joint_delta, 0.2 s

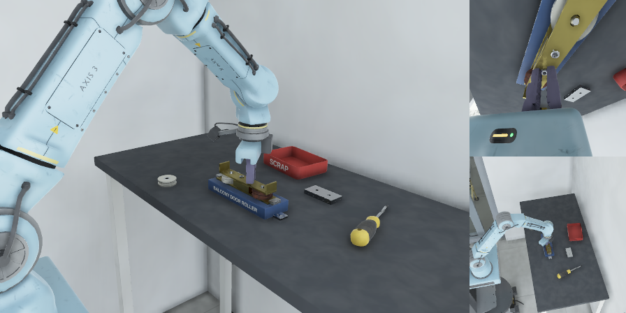R joints -8 34 -2 96 -13 58 41, 588 66 63, 0 1 -100, 78 63 0, 10. Torso joints 432. Base. Camera 9 -577 412, 60 73 -33, 77 -63 1

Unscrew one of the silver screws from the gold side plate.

R547497572505442497262497 B500500500
